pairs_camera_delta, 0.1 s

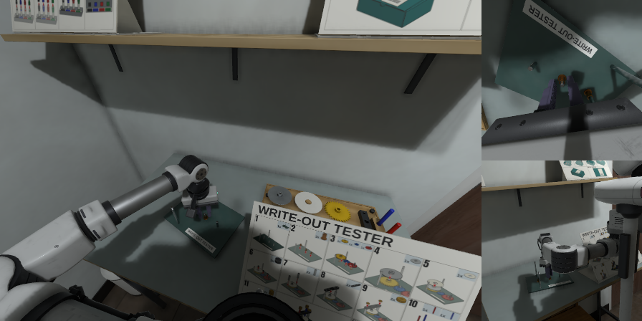R -132 197 609, 1 77 63, -98 12 -13, 22. Base. Camera 1474, 0 -78 -63

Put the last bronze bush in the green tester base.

position x=+5 y=-34 z=-23 | base forward=+0 left=+0 turn_left=+0.0
